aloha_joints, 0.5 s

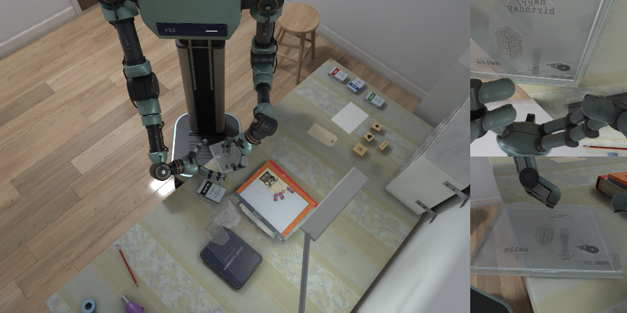R joints 25 -10 30 -122 92 139, 380 72 26, -39 88 -28, 90 42 7, 126, tips 0 -94 132, 12 93 134, -12 93 134. L joints -12 3 106 -144 82 23, 393 125 47, 18 -54 -82, 92 38 -5, 50, tips 0 34 131, 12 -33 132, -12 -33 132. Torso joints 779. Camera 1002 113 1242, -46 3 -89, 0 100 3
[-0.212, 0.056, 1.847, -2.507, 1.432, 0.404, 0.39, 0.000, 0.034, 0.131, 0.012, -0.033, 0.132, -0.012, -0.033, 0.132, 0.429, -0.172, 0.531, -2.122, 1.600, 2.430, 1.00, 0.000, -0.094, 0.132, 0.012, 0.093, 0.134, -0.012, 0.093, 0.134, 0.779]

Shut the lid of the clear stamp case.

[-0.263, 0.267, 2.049, -2.330, 1.490, 0.569, 0.39, 0.000, 0.034, 0.131, 0.012, -0.033, 0.132, -0.012, -0.033, 0.131, 0.361, -0.110, 0.798, -2.075, 1.749, 2.575, 1.00, 0.000, -0.095, 0.132, 0.012, 0.093, 0.134, -0.012, 0.094, 0.134, 0.779]
